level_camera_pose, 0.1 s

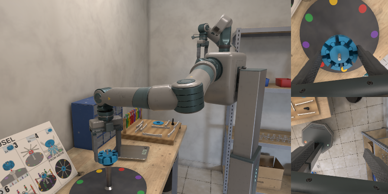R 467 23 1646, 0 100 0, 63 0 78, 128. L -164 410 779, 0 100 0, 87 0 49, 87. Base. Camera 571, 0 19 98, 100 0 0
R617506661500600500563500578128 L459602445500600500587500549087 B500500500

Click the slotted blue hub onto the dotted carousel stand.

L459604445500600500587500549077
